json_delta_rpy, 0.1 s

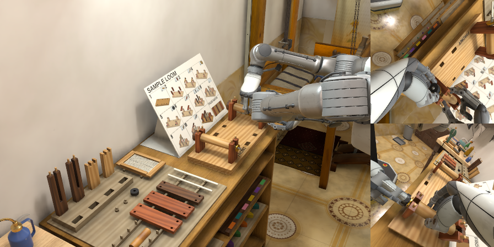R 662 -21 849, 3 -8 -100, -39 92 -9, 26, tips 15 26 134, 26 68 135, 7 68 135, -11 47 60. L 589 -57 840, 93 38 0, 12 -29 95, 20, tips 16 -32 134, 25 -70 135, 6 -67 135, -11 -47 60. Base. Camera -424 1069 1678, 71 -49 -51, -58 -81 -2

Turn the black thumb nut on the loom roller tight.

{"right": {"position": {"x": 0.1, "y": -0.3, "z": -0.1}, "grip": 0.11}, "left": {"position": {"x": 0.1, "y": -0.8, "z": 0.3}, "rotation": {"roll": 0.4, "pitch": 0.0, "yaw": 0.2}, "grip": 0.05}}
